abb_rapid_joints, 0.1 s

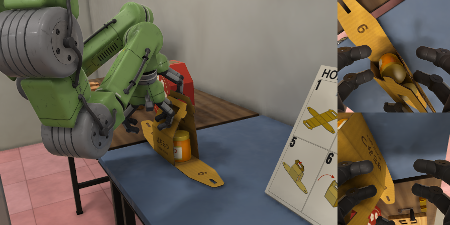R joints -37 -30 40 108 145 128 16, 322 42 98, 11 30 -95, -94 35 0, 47, tips 18 -31 131, 18 31 131, -18 32 131, -18 -31 130. L joints -14 -32 55 99 49 -137 -153, 424 120 134, 26 -2 -97, 76 -61 22, 54, tips 19 34 135, 18 -35 135, -18 -35 134, -18 35 134. Torso joints 722. Base. Camera -110 -845 439, 47 83 -29, 86 -51 -8
T_ROB_R: MoveAbsJ [-37.5,-29.8,40.3,107.9,144.6,127.8,15.8], vmax, fine, tool0;
T_ROB_R: g_MoveTo 46.9;
T_ROB_R: Set_thumb [18.4,-31.4,130.7];
T_ROB_R: Set_index [18.4,31.4,130.7];
T_ROB_R: Set_middle [-18.4,31.6,130.9];
T_ROB_R: Set_ring [-18.4,-31.3,130.0];
T_ROB_L: MoveAbsJ [-14.5,-32.0,55.0,99.3,49.2,-137.0,-153.0], vmax, fine, tool0;
T_ROB_L: g_MoveTo 53.7;
T_ROB_L: Set_thumb [18.7,34.5,135.0];
T_ROB_L: Set_index [18.4,-35.3,134.7];
T_ROB_L: Set_middle [-18.4,-35.2,134.4];
T_ROB_L: Set_ring [-18.4,35.2,134.5];
Set_torso [721.6];
Set_base [0.0,0.0,0.0];

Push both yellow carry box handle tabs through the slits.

T_ROB_R: g_MoveTo 47.1;
T_ROB_R: Set_thumb [18.4,-31.4,130.5];
T_ROB_R: Set_index [18.4,31.5,130.9];
T_ROB_R: Set_middle [-18.4,31.7,130.8];
T_ROB_R: Set_ring [-18.4,-32.1,129.9];
T_ROB_L: MoveAbsJ [-14.7,-32.5,55.1,99.6,48.5,-136.3,-151.2], vmax, fine, tool0;
T_ROB_L: Set_index [18.4,-35.2,134.8];
T_ROB_L: Set_middle [-18.4,-35.1,134.5];
T_ROB_L: Set_ring [-18.4,34.4,134.4];
Set_base [0.1,0.0,0.0];
